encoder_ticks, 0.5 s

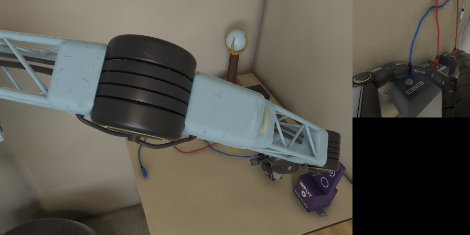R joints 54 82 41 66 -5 56 -112, 794 -262 43, 15 64 -75, 18 73 66, 4, tips 0 -17 158, 30 97 176, 0 10 160, -30 94 176. Torso joints 627. Base. Camera 258 -677 757, 37 65 -67, 86 -50 -1
2658,2986,2518,2799,1989,2681,777,4,0,-17,158,30,97,176,0,10,160,-30,94,176,627,0,0,2048

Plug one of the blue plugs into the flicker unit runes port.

2651,2990,2519,2782,1990,2691,779,0,0,2,146,30,97,176,0,-18,139,-30,94,176,627,0,0,2048
